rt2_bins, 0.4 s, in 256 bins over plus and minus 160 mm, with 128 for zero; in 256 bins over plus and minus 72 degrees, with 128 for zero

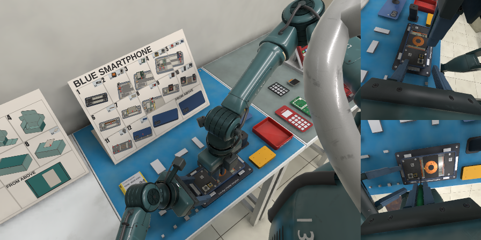R 336 -127 893, 0 0 -100, -16 -99 0, 12. L 361 -69 854, -18 -70 -69, -97 25 0, 60. Base. Camera 151 191 1525, 46 -48 -75, -77 -64 -7

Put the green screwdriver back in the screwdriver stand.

0 128 118 125 127 128 121 255 128 128 128 128 128 128 117 128 128 128
